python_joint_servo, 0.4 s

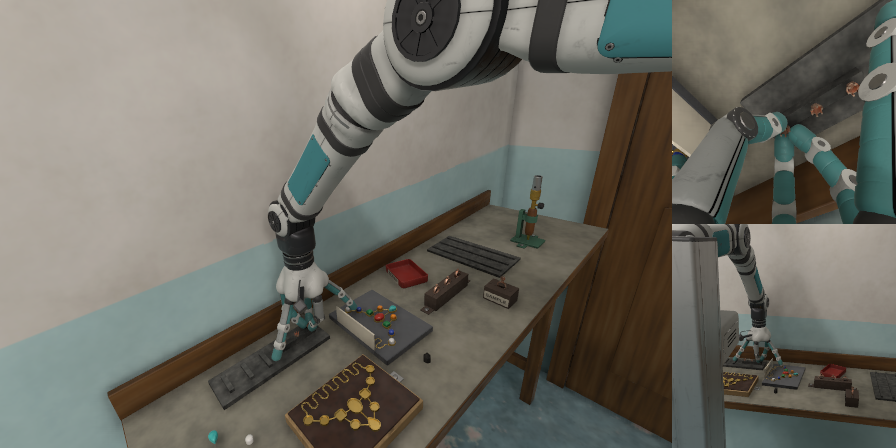R joints 5 76 58 0 46 0, 731 -62 37, 0 0 -100, 100 -9 0, 6, tips 0 -10 146, 99 -32 140, 7 10 146, -7 10 147, -100 -32 139. Torso joints 865. Base. Camera 274 262 501, 67 -63 -40, -71 -70 -9
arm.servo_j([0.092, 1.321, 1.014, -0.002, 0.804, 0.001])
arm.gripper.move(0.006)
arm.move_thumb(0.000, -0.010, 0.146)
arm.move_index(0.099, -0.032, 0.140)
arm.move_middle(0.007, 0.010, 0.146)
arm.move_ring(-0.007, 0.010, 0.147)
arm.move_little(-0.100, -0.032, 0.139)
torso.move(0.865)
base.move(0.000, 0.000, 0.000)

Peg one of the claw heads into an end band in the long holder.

arm.servo_j([0.092, 1.273, 1.051, -0.002, 0.814, 0.001])
arm.gripper.move(0.000)
arm.move_thumb(0.000, -0.002, 0.142)
arm.move_index(0.100, -0.033, 0.140)
arm.move_middle(0.002, 0.003, 0.142)
arm.move_ring(-0.002, 0.003, 0.142)
arm.move_little(-0.091, -0.030, 0.145)
